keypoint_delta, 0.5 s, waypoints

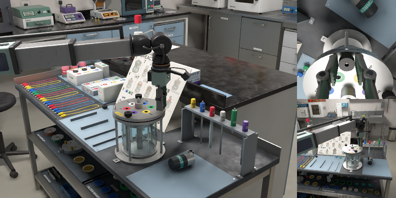R 39 503 1174, 0 100 0, -32 0 -95, 29. Base. Camera 1501, -1 38 93, 100 2 0

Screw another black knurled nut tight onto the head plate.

R500500500504500458495500543
